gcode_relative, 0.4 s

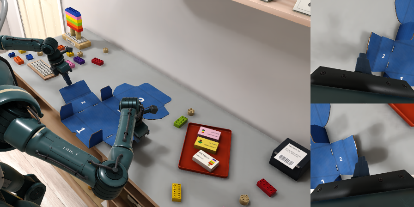R 469 -268 77, 26 11 -96, -1 -99 -12, 0. L 471 244 76, 25 -11 -96, 1 -99 11, 0. Base. Camera -123 -966 954, 55 57 -61, 73 -68 3

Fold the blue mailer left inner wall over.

T1 G91 G1 X1.3 Y-2.4 Z-6.9 A-2.0 B0.2 C10.0 S12.0
T2 G91 G1 X1.2 Y28.0 Z-49.1 A2.7 B0.0 C0.1 S0.4
